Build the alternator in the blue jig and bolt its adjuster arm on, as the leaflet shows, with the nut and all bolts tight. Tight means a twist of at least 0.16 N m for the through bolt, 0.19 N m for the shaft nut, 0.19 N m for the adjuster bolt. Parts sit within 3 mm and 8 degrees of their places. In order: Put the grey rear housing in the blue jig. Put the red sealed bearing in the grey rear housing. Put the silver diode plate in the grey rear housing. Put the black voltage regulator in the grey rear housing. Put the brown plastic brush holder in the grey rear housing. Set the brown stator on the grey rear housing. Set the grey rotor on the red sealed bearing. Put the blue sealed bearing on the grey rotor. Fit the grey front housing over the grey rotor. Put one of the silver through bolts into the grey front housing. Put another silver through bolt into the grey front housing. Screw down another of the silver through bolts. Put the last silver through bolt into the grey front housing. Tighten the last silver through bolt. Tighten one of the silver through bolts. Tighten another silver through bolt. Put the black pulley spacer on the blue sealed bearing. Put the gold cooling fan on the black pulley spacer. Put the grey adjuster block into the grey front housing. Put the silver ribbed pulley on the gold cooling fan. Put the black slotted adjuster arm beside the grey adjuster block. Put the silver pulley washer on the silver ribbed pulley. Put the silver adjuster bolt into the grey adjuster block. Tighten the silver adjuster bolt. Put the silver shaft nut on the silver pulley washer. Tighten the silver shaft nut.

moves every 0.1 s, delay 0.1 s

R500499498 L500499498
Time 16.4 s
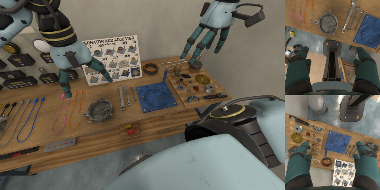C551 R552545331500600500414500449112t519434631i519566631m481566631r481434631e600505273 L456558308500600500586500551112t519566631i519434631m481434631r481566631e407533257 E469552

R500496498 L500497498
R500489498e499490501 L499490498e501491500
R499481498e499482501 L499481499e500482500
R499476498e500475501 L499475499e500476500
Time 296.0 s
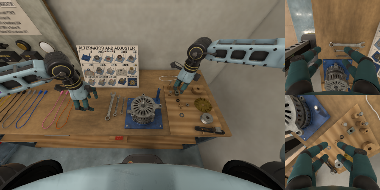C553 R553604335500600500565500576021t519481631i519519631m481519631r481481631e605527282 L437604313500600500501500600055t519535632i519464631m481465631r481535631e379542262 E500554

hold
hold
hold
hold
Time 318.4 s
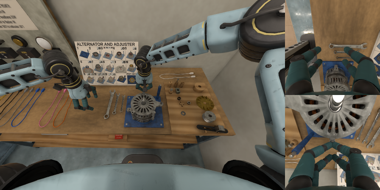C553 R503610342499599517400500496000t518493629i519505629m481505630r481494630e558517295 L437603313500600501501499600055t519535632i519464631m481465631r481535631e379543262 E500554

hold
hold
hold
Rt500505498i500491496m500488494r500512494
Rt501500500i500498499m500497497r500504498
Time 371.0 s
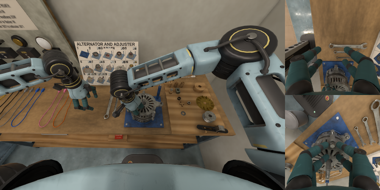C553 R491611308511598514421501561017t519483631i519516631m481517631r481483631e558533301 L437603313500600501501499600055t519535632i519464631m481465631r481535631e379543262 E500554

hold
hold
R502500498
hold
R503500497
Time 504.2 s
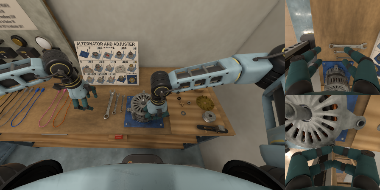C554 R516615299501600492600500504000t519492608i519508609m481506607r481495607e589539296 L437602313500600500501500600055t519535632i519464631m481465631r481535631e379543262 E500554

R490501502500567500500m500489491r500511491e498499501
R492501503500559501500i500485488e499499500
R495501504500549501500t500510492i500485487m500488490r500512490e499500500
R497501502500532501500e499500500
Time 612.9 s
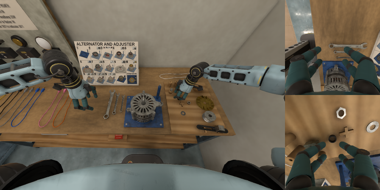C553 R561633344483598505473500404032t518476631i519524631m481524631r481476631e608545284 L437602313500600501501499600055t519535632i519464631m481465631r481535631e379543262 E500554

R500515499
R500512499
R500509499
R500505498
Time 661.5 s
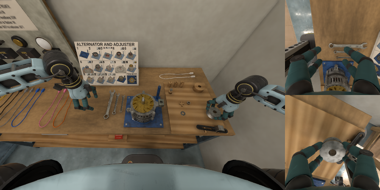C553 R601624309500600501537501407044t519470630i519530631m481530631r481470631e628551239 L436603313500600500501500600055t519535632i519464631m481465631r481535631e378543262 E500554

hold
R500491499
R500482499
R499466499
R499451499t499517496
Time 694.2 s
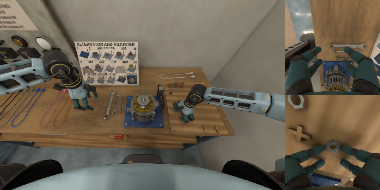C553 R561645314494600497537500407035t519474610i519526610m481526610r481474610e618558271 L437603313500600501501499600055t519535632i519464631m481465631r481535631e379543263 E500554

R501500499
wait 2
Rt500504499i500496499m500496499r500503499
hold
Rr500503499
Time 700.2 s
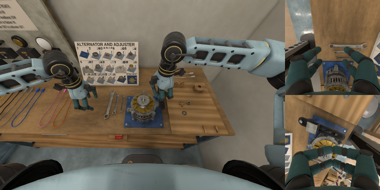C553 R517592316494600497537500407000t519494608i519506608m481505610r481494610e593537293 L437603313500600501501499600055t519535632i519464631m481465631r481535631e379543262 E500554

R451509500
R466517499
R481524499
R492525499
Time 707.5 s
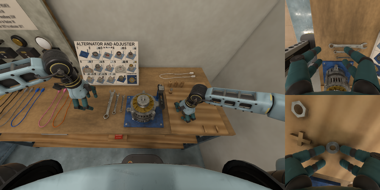C553 R563645315498600500537500407029t519478609i519523609m481524610r481477610e618557271 L436602313500600501501499600055t519535632i519464631m481465631r481535631e379543262 E500554

Rt500505500i500495500m500495500r500505500
Rt500505500i500495500m500495500r500505500
Rt500501500i500499500m500495500r500505500
Rt500499500i500501500m500495500r500505500
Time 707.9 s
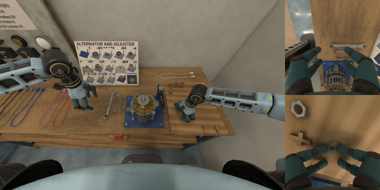C553 R563645315498600500537500407019t519483609i519518609m481519609r481482609e618557271 L437602313500600501501499600055t519535632i519464631m481465631r481535631e379543262 E500554

Rm500495500r500505500
Rm500495500r500505500
Rm500495500r500505500
Rm500495500r500505500
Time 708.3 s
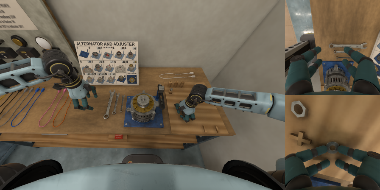C553 R563645315498600500537500407020t519482609i519518609m481513609r481488609e618557271 L436602313500600501501499600055t519535632i519464631m481465631r481535631e379543262 E500554

Rm500495500r500505500
Rm500495500r500505500
Rt500501500i500499500m500499500r500501500
Rt500502499i500497499m500498498r500502498
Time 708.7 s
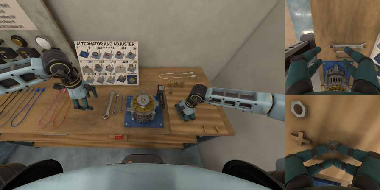C553 R563645315498600500537500407020t519482609i519519609m481507610r481493609e618557271 L437602313500600501501499600055t519535632i519464631m481465631r481535631e379543262 E500554

Rt500504498i500495498m500497497r500503497
hold
R500499499
R500497499
R500494499
R500492499i500495498m500497498
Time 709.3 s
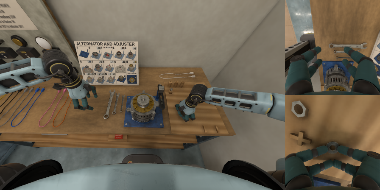C553 R563644315498600500537500407018t519483609i519518609m481507608r481494608e618557271 L436602313500600501501499600055t519535632i519464631m481465631r481535631e379543262 E500554

R500490499
R501490499
hold
R500496499
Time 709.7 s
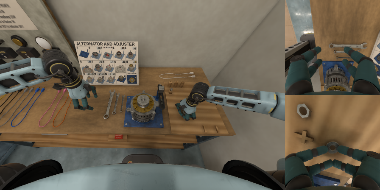C553 R563641315498600500537501407018t519483609i519518609m481506608r481494608e619556270 L437602313500600501501499600055t519535632i519464631m481465631r481535631e379543262 E500554

hold
hold
hold
R500497499
R499493499
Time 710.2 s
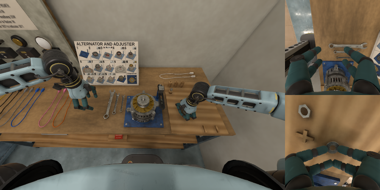C553 R563641315498600500537500407018t519483609i519518609m481506608r481494608e619556270 L436602313500600501501499600055t519535632i519464631m481465631r481535631e379543262 E500554

R498487499e499492502
R496481499e499491502
R493473499
R490466500
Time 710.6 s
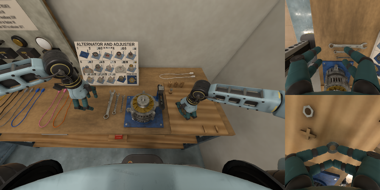C553 R562637315498600500537500407018t519483609i519518609m481506608r481494608e619555270 L436603313500600501501499600055t519535632i519464631m481465631r481535631e379543262 E500554

R486460499
R482456500
R476454500
R471453500
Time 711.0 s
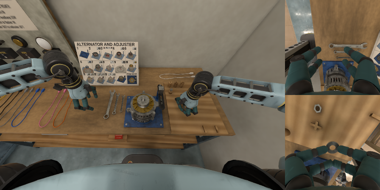C553 R556622315498600500537501407018t519483609i519518609m481506608r481494608e618550271 L436603313500600501501499600055t519535632i519464631m481465631r481535631e379543263 E500554

R466454501
R462456502t500502499i500495496
R458462501e474484530
R456469501e470484531
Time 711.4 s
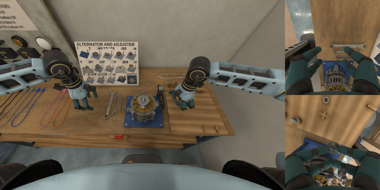C553 R546609316498600500537501407018t519483609i519518609m481506608r481494608e614547276 L437603313500600501501499600055t519535632i519464631m481465631r481535631e379543262 E500554

R452475500e465484532
R449480499
R446485499
R445491499
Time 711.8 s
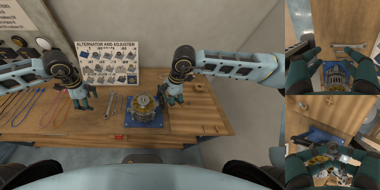C553 R530601316499600499537500407018t519483609i519517608m481506608r481494608e604542287 L437603313500600501501499600055t519535632i519464631m481465631r481535631e379543262 E500554

R445495499
R446499499
R451501499
R457503499
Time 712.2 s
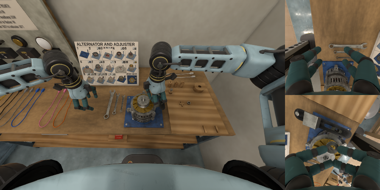C553 R512599316499600499537500407018t519483609i519517608m481506608r481494608e589540296 L437603313500600501501499600055t519535632i519464631m481465631r481535631e379543262 E500554

R465505499
R472507499
R481507499
R488505499
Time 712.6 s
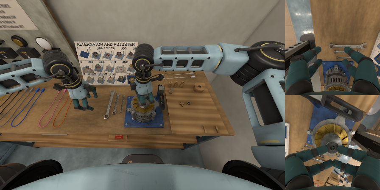C553 R501601316499600499537500407018t519483609i519517608m481506608r481494608e577540301 L437603313500600501501499600055t519535632i519464631m481465631r481535631e379543262 E500554

hold
R498501499
hold
hold
hold
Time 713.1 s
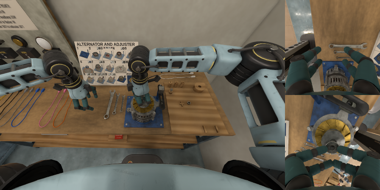C553 R498602316498600500537500407018t519483609i519517608m481506608r481494608e574541301 L437603313500600501501499600055t519535632i519464631m481465631r481535631e379543262 E500554

hold
hold
R502499498
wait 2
R502500499
hold
Rt500504498i500496498
hold
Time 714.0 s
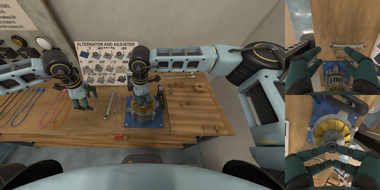C553 R498602316498600500537500407018t519483609i519517608m481506608r481494608e574541301 L437603313500600501501499600055t519535632i519464631m481465631r481535631e379543262 E500554

R501500499
R501502498
R501503498
R501504498
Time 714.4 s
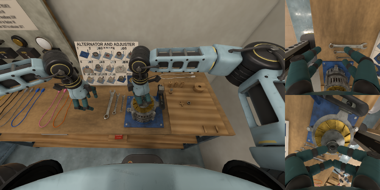C553 R498602316498600500537500407018t519483609i519518609m481506608r481494608e574541301 L437603313500600501501499600055t519535632i519464631m481465631r481535631e379543262 E500554

R501505499
R501505499
R501505499
R501505499
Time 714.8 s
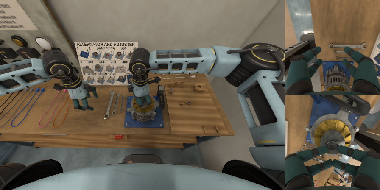C553 R498604316498600500537500407018t519483609i519518609m481506608r481494608e574542301 L437603313500600501501499600055t519535632i519464631m481465631r481535631e379543262 E500554

R501505499
R501506499
R501506499
R501506499
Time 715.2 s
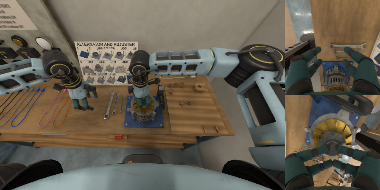C553 R498606316498600500537500407018t519483609i519518609m481506608r481494608e574543302 L437603313500600501501499600055t519535632i519464631m481465631r481535631e379543262 E500554

R501505499
hold
R501502499
hold
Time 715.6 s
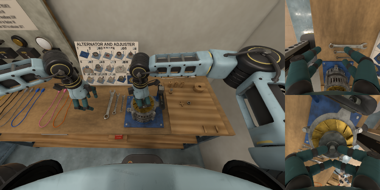C553 R498608316498600500537500407018t519483609i519518609m481506608r481494608e574544302 L437603313500600501501499600055t519535632i519464631m481465631r481535631e379543262 E500554

hold
hold
Rt500502499i500496499m500498499
Rt500501500i500499500m500499500r500501500
Rt500499500i500501500m500501500r500499500
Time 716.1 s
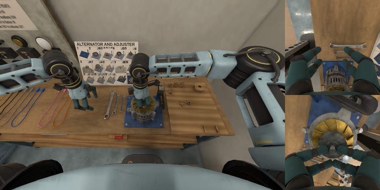C553 R498608316498600500537500407018t519483609i519518609m481506608r481494608e574544302 L437603313500600501501499600055t519535632i519464631m481465631r481535631e379543262 E500554

Rt500497500i500504500m500503500r500497500
Rt500494500i500506500m500505500r500494500
Rm500514500r500486500
Rt500498500i500502500
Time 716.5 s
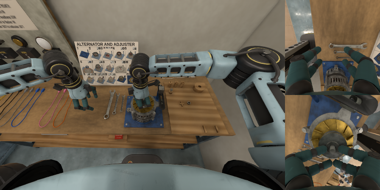C553 R498608316498600500537500407024t519480609i519520609m481509609r481491609e574544302 L437603313500600501501499600055t519535632i519464631m481465631r481535631e379543262 E500554

Rr500490500
hold
hold
hold
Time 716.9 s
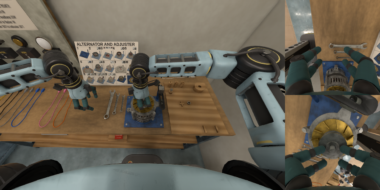C553 R498608316498600500537500407028t519478609i519523609m481521609r481479609e574544302 L437603313500600501501499600055t519535632i519464631m481465631r481535631e379543262 E500554

hold
R501499499
R501494498
R502487499
R503477500500499500500
R507470503500496500500
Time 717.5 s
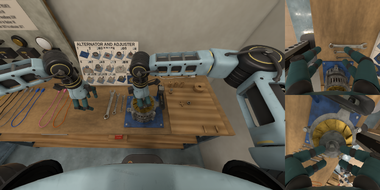C553 R498606316498600500537500407028t519478609i519522609m481522609r481478609e574543302 L437603313500600501501499600055t519535632i519464631m481465631r481535631e379543262 E500554

R518473511500489500500
R531481520500480500500
R548489532499469500500
R561495541499461500500
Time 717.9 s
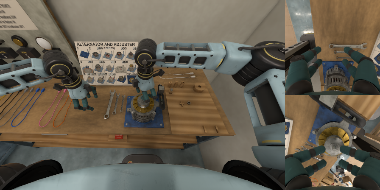C553 R505598321498600499550500414028t519478609i519522609m481522609r481478609e579540300 L437603313500600501501499600055t519535632i519464631m481465631r481535631e379543262 E500554

R568498546499455500500
R571499548500453500500e532504486
R572500548500452500500e526502487
R571501547500453500500
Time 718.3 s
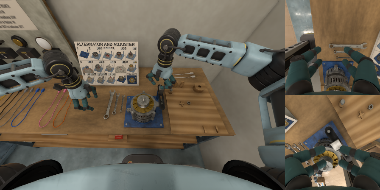C554 R526597336498600497586500448028t519478609i519522609m481522609r481478609e590542296 L437603313500600501501499600055t519535632i519464631m481465631r481535631e379543262 E500554

R564505542500458499500
R554512535501465499500
R538525524501476499500
R524538513501486499500
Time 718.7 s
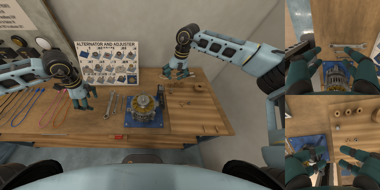C554 R546599349499600496600500492028t519478609i519522609m481522609r481478609e596543293 L437603313500600501501499600055t519535632i519464631m481465631r481535631e379543262 E500554

R513550505
R507556501
R505558500
R503554499
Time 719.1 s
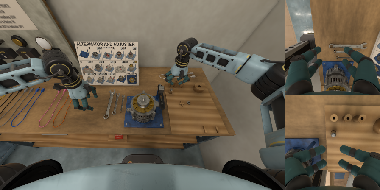C554 R551615352501600496600499500028t519478609i519522609m481522609r481478609e596549293 L437603313500600501501499600055t519535632i519464631m481465631r481535631e379543262 E500554

R503544498
R502531498
R501517498
hold
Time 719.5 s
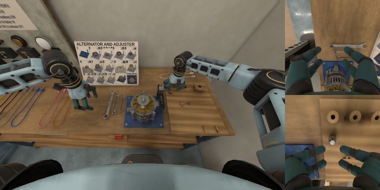C554 R552629352501600496600499500028t519478609i519522609m481522609r481478609e595556293 L437603313500600501501499600055t519535632i519464631m481465631r481535631e379543262 E500554

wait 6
R500499499
hold
hold
R500503500
R500506500500500501500
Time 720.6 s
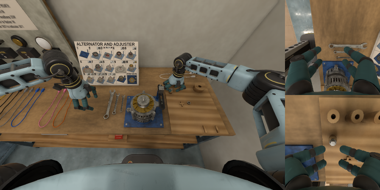C554 R552630352501600496600499500028t519478609i519522609m481522609r481478609e595557293 L437603313500600501501499600055t519535632i519464631m481465631r481535631e379543262 E500554

R500510500
R501513499
R501513499
R501513499
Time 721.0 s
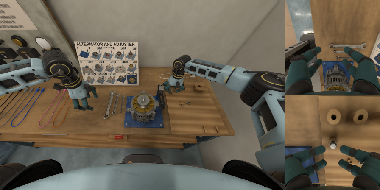C554 R552634352500600496600500500028t519478609i519522609m481522609r481478609e594558293 L437603313500600501501499600055t519535632i519464631m481465631r481535631e379543262 E500554

R500512499
R500512499
R500510499
R501507499
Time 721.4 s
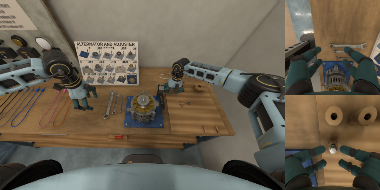C554 R552638352500600496600500500028t519478609i519522609m481522609r481478609e594560294 L437603313500600501501499600055t519535632i519464631m481465631r481535631e379543262 E500554

hold
hold
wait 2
Rt500505500i500495500m500495500r500505500
R500499498
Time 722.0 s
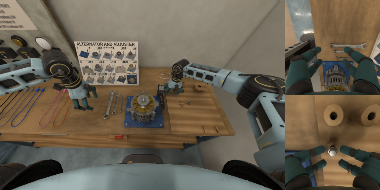C554 R552639352500600496600500500028t519478609i519522609m481522609r481478609e593561294 L437603313500600501501499600055t519535632i519464631m481465631r481535631e379543262 E500554

Rt500505500i500495500m500495500
Rt500505500i500495500m500495500r500505500
Rt500505500i500495500m500495500r500505500
Rt500505500i500495500m500495500r500505500
